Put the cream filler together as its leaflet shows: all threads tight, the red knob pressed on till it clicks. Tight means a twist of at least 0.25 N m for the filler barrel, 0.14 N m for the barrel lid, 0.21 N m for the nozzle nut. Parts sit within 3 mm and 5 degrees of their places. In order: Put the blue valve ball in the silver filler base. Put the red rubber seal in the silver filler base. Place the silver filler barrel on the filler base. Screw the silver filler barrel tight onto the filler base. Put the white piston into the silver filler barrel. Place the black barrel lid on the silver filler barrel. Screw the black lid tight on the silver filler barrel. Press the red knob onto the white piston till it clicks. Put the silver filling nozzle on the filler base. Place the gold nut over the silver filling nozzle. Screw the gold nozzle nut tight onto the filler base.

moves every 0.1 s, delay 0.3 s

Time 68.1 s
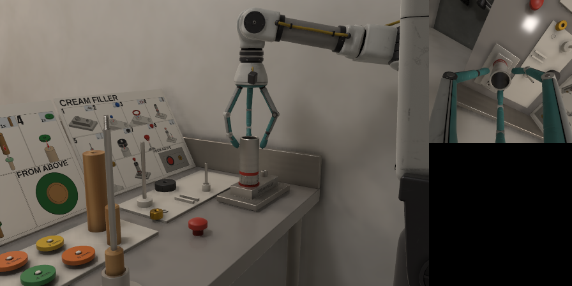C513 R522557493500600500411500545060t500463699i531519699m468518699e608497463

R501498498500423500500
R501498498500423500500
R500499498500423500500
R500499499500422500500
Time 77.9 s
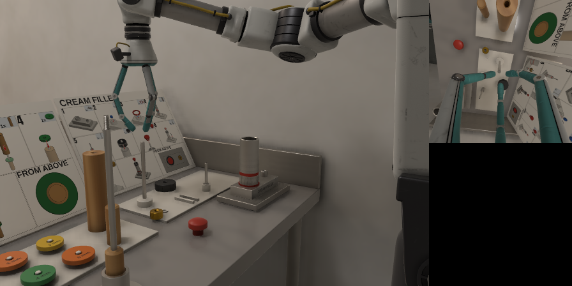C513 R454544480500600500440500580028t500480699i518510700m483510700e543491461

R501506497
R501514496
R502522495
R502527495500499500500
R502528496
R501529497
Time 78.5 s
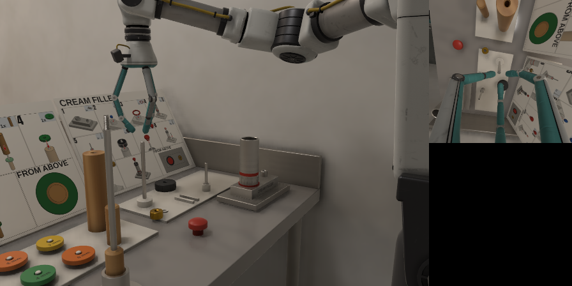C513 R455546479500600500440500580028t500480699i518510700m483510700e543492461

R501528498
R500525498
R500521498
R500516498
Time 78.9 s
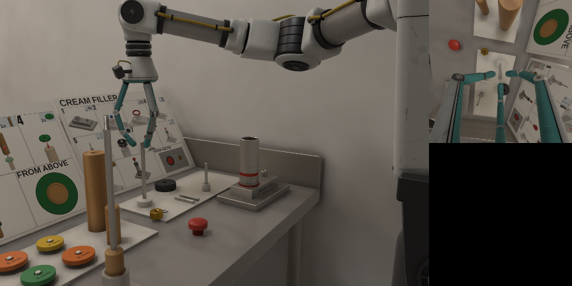C513 R455555479500600500440500580028t500480699i518510700m483510700e545496461

R500510498
R501505498
hold
Rt500502501i497498500m503498500
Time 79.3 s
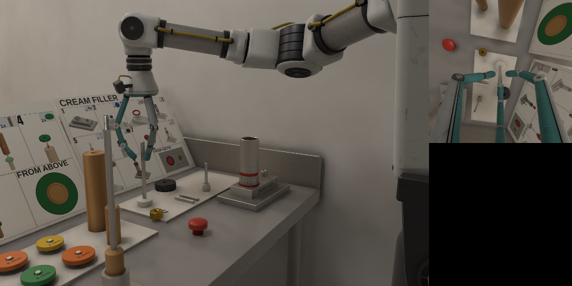C513 R455562478500600500440500580028t500480699i518510700m483510700e545499460

Rt500508501i492495500m507496500
Rt500504500i498499500m502499500
Rt500506498i492496498m507496498
Rt500504500i497498500m502499500
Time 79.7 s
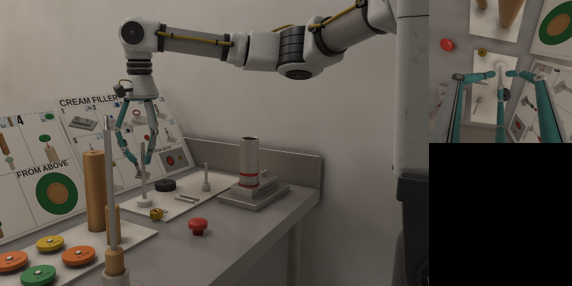C513 R455564478500600500440500580025t500481700i516509700m484509700e545500460

Rt500504500i496497500m504498500
Rt500503501i498499501m502499501
Rt500504498i493496497m506496498
Rt500508497i488493495m511494496
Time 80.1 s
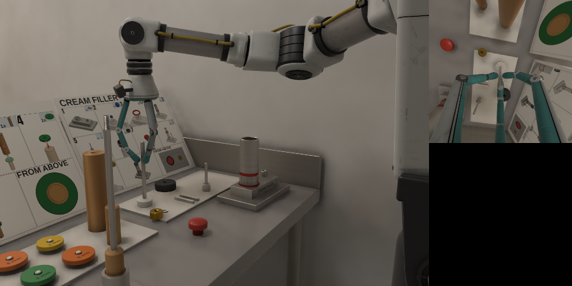C513 R455564478500600500440500580010t500488699i509506699m490506699e545500460

Rt500506497i491494496m508495496
Rt500508497i490494496m510495496
Ri489493495m510494496
Rt500508497
Ri488493495
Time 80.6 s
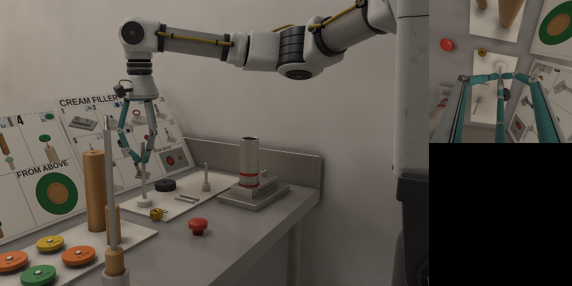C513 R455564478500600500440500580006t500490699i508505699m492504699e545500460

Rt500509497m511494495
Ri488492495
Rm512493495
Ri487491494
Rt500510497
hold
